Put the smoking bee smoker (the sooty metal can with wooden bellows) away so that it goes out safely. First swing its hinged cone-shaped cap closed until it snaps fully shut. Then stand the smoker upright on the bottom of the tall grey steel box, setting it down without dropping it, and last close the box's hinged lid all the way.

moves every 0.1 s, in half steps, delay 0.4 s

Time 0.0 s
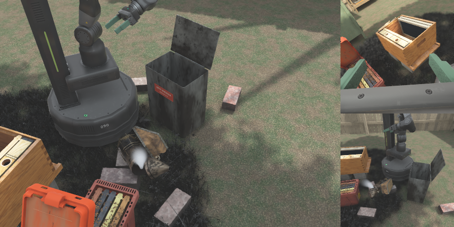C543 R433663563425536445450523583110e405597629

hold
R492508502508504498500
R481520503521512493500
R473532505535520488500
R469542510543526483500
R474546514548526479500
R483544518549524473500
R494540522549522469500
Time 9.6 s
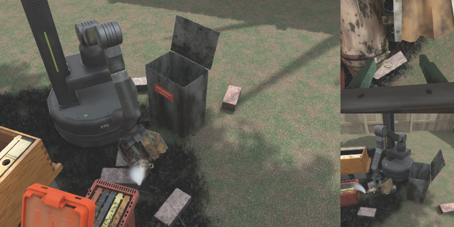C543 R463800511542590488580469551091e434658549

R494494535
hold
hold
hold
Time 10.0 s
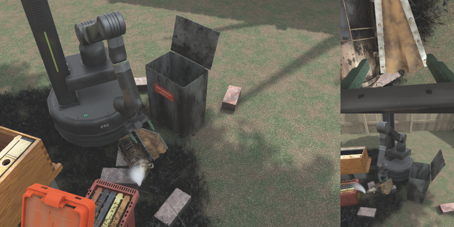C543 R461798528538592493580471553100e436652553

hold
hold
R500500500
hold
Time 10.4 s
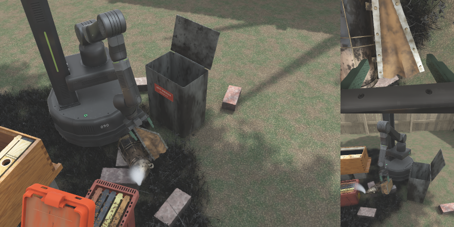C543 R461798531538592495579470553100e437651554

hold
hold
R509520500501502502500
R518540499502502504500
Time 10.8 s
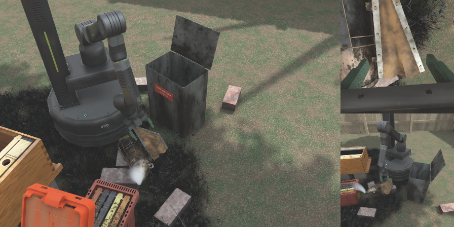C543 R461798531538592495579470553100e437651554

R522550499
R524550498
R522550499
R522548499
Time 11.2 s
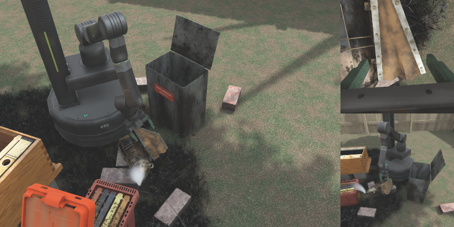C543 R462801531537593495580471552100e438653554

R521542500
R518536499500500500484
R505522497498500501500
R493510495498498501470
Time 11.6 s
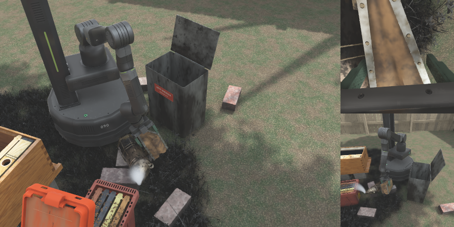C543 R468813531536593495580471552100e445666551

R487502493497496499500
R487502493497496499460
R487504493498496501460
R489500492498498501490
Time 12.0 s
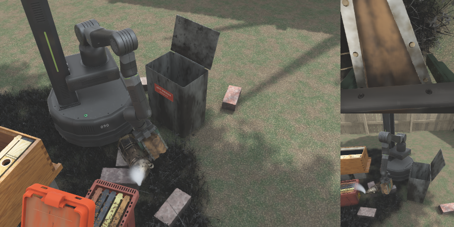C543 R469819530536593495580472553100e447671551

R493496495498498501490
R496498497498498501490
R497498499499500503490
hold
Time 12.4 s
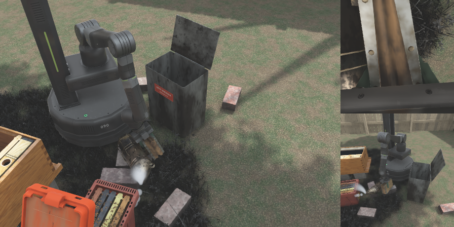C543 R467820529537593495578472555058e445672549

hold
hold
hold
R504492507492500507500
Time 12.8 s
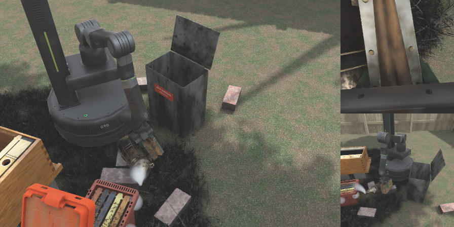C543 R467820528537593495578472555058e444672548

R512486514483500511500
R515480519476498515500
R515476524471498518500
R510474519468500517500
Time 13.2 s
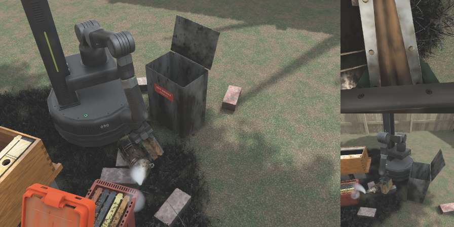C543 R466820528536593495579472555058e444672548

R502470512466502516500
R487466498465504512500
R474464485465508510500
R466460471464510508500
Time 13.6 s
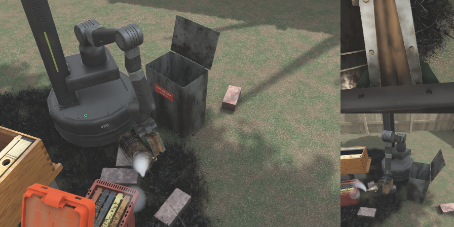C543 R470817532527594479580490559058e453668556

R463452461464512506500
R463446452466514505500
R462446446466516505500
R458452443467516502500
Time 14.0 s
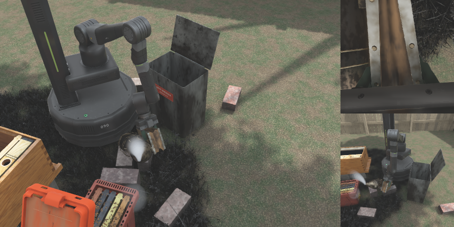C543 R469810530520587456583509555058e461665566

R457456441467516502500
R459458440467516502500
R460464442467516502500
R460472442467516502500
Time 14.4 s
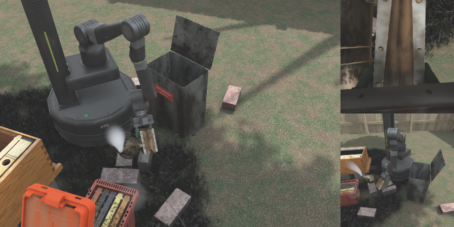C543 R461800519514575435588520542059e460663566

R461478444467516502500
R463484447469516501500
R464490451469514501500
R466496457467512502500
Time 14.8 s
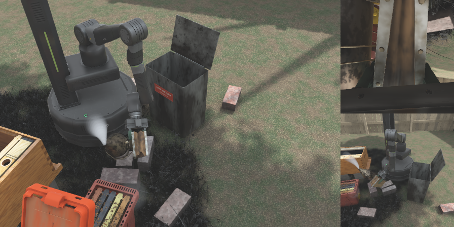C543 R453793505507556418593526526059e457665562

R466498466467512502500
R471500475467510502500
R475502484467508502500
R479504495468504504500
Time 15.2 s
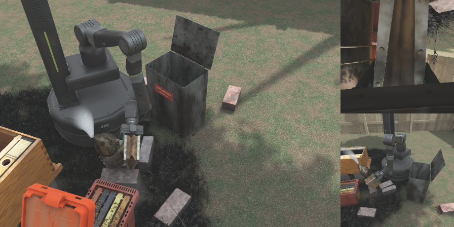C543 R445791493498532405596527507059e456679555

R484504504470502503500
R490504510477502503500
R496502514484500504500
R499498510490498507500
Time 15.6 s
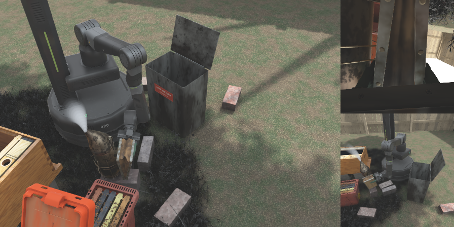C543 R439792489494508401597525496059e455694551

hold
hold
hold
R498506501502500508500
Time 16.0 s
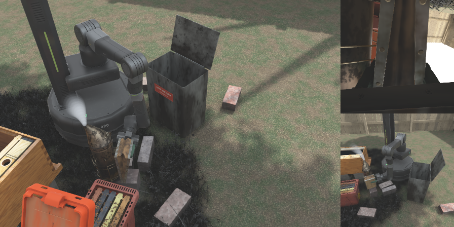C543 R438794491493496400597523493059e456702551

R498516501505500509500
R498520501507500508500
R500516500504498507500
R499510498
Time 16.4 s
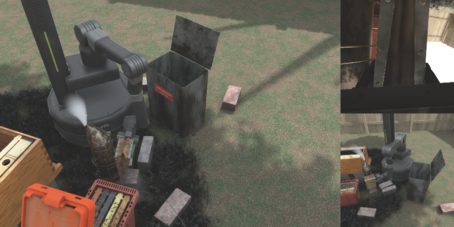C543 R438794491494497400597524493059e456704551

R497506499498500508500
R498506501
R499506503
hold
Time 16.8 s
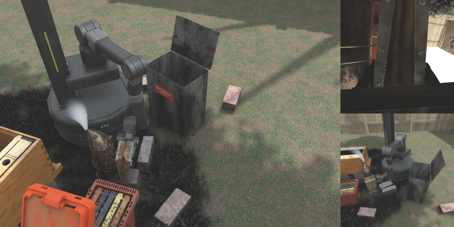C543 R438799491495501400597525495059e455706551

R498504501
hold
hold
R502508499502500499510
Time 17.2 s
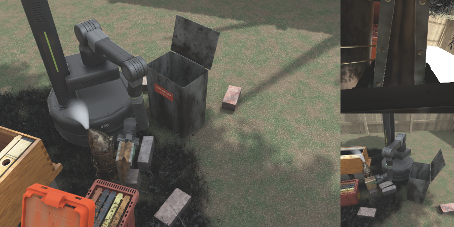C543 R438800491495499400596527494059e456708551

R506510499502500499520
R509508500
R508508502503500501530
R510504501
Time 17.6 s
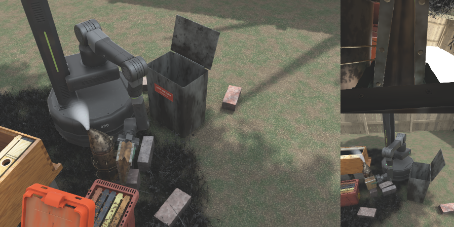C543 R438800491495499400596527495059e456708551

R510502501501500502514
R512500505
R513502516
R511500537
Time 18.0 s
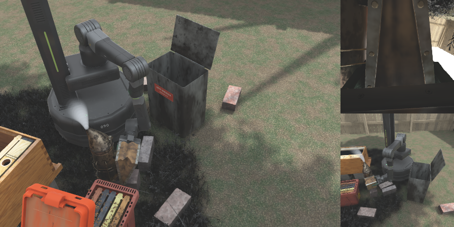C543 R440802491494500400596527495088e457709552

R506498562
R509496579504498498500
R511492580507496496500
R520484558519490490500
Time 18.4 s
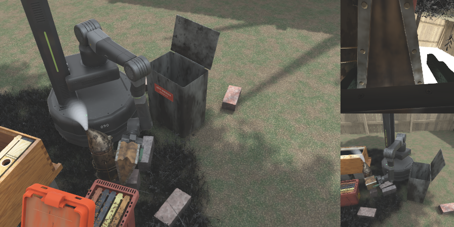C543 R443802495494500400596528495102e460709555

R528474530533484485500
R528470510538482482500
R529470503541482480500
R528470501543486479500
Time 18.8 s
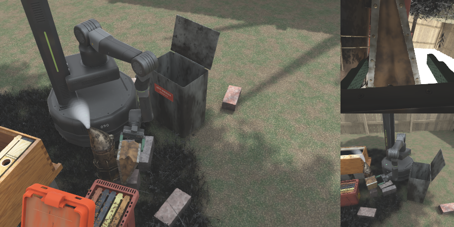C543 R445801509498505400597525499102e467708562

R525468500543488479503
R524468498542490477500
R523468497543492479500
R522468495544492481500
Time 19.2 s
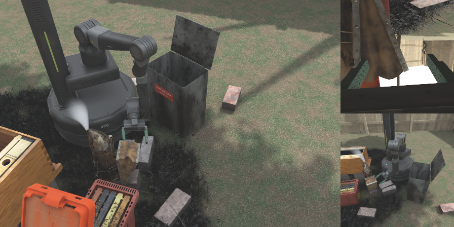C543 R451795511513533407598509517102e467688563

R519468492546494484504
R516468487547496490500
R510470481547496495500
R499474473546498505500
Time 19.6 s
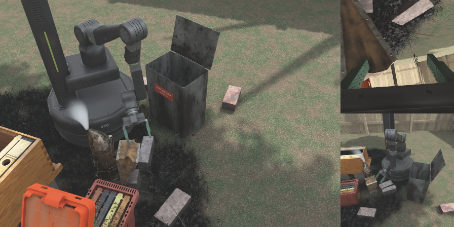C543 R457788511527558423596486523105e457665562

R490478469543502513500
R488484474531502515500
R489492483517502514500
R493498488508504511500
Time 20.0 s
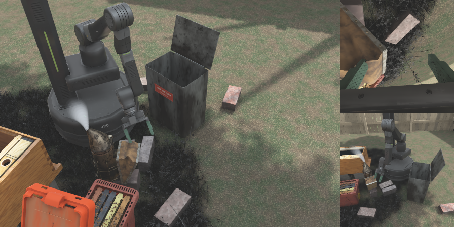C543 R459782506532581451595473517106e441645562

R493498488506504511500
R494498489507502510500
R495498491507502510500
R495498491507502510500
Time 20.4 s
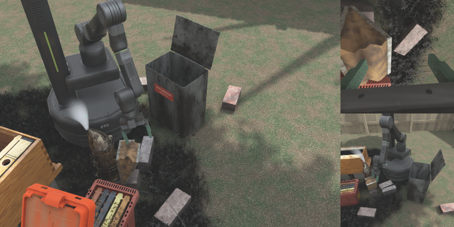C543 R457779502523591464597479511106e437642561

R487498480509504518503
R474496464514510531500
R465498453513514541504
R461500448508516544500
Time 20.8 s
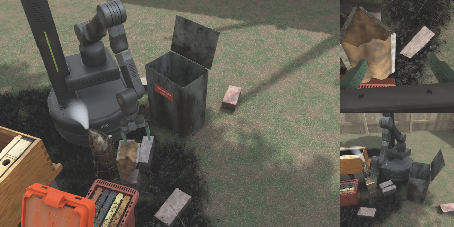C543 R456779499515594470599487508106e437643560

R463510456502516538500
R469524469499510523500
R482528483499504510500
hold
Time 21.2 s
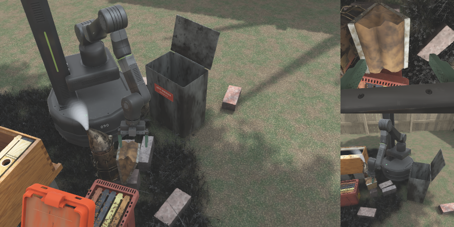C543 R449779490486597479599514499110e439650556

R500502500
hold
hold
R500504504498498501500
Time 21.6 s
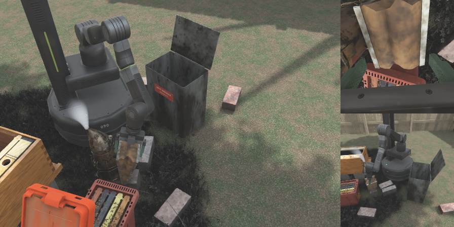C543 R444784485474594479597525494110e440657553

R498510505498494501500
R496516502
R495522496500498500500
R493526492
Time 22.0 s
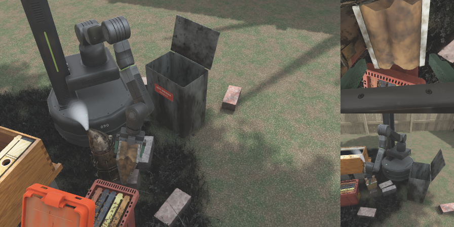C543 R445784485474594479597525495110e441658553

R492530493
R490534494
R489538492
R490540490
